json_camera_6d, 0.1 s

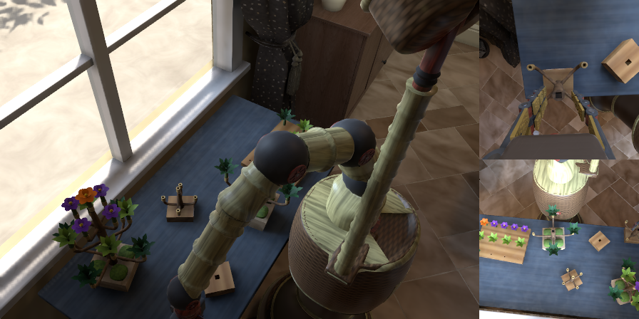R -136 498 1222, -2 66 75, 52 -64 57, 56. Base. Camera 1390, 3 -66 -75
{"arm": {"position": [-0.136, 0.498, 1.222], "rotation": [-0.854, -0.403, 0.331, 0.521, -0.637, 0.568], "gripper": 0.056}, "base": [0.000, 0.000, 0.000]}

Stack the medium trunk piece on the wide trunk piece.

{"arm": {"position": [-0.136, 0.517, 1.241], "rotation": [-0.856, -0.400, 0.328, 0.517, -0.637, 0.572], "gripper": 0.056}, "base": [0.000, 0.000, 0.000]}
